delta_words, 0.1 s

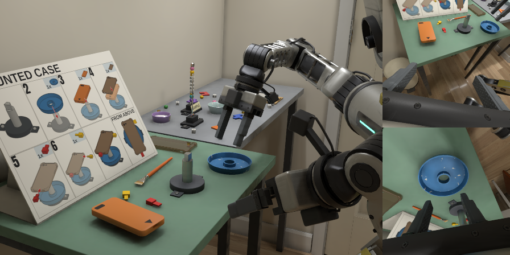R 99 387 1073, -33 91 -27, 64 0 -77, 55. L 120 324 612, -44 59 67, 86 9 49, 110. Base. Camera 1265, 1 32 95, 100 -2 0

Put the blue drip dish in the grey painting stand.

R right 3 down 22 away 1 close 11 B500500500
